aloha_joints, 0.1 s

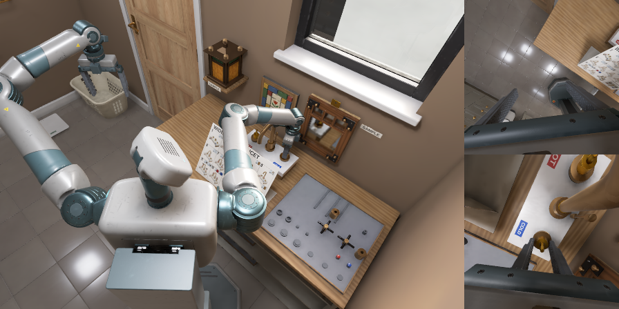R joints 87 -10 109 81 90 71 41, 634 -482 115, 0 0 -100, 93 -37 0, 40. L joints 129 45 -112 89 -63 98 -139, 605 323 514, 0 0 -100, 0 -100 0, 128. Torso joints 822. Base. Camera -328 -185 1279, 63 -1 -78, 2 -100 2
[2.259, 0.777, -1.950, 1.557, -1.100, 1.704, -2.423, 1.00, 1.524, -0.182, 1.898, 1.417, 1.566, 1.232, 0.712, 0.31, 0.822, 0.000, 0.000, 0.000]

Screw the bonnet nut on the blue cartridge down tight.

[2.259, 0.777, -1.950, 1.557, -1.100, 1.704, -2.423, 1.00, 1.524, -0.183, 1.898, 1.419, 1.566, 1.232, 0.734, 0.31, 0.822, 0.000, 0.000, 0.000]
